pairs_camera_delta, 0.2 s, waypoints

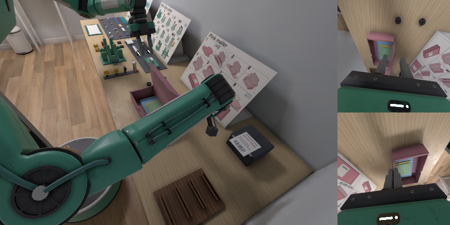R 64 9 588, -28 29 92, -89 28 -36, 2. L -104 -288 742, 18 89 42, 89 -32 32, 34. Base. Camera 569, 5 -68 -74

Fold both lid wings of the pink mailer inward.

R: position x=-1 y=+1 z=+1 rotation rx=+0.0 ry=-0.1 rz=+0.1 grip=-2 | L: position x=+2 y=+0 z=+9 rotation rx=-3.2 ry=-1.2 rz=+1.7 | base forward=+0 left=+0 turn_left=+0.0
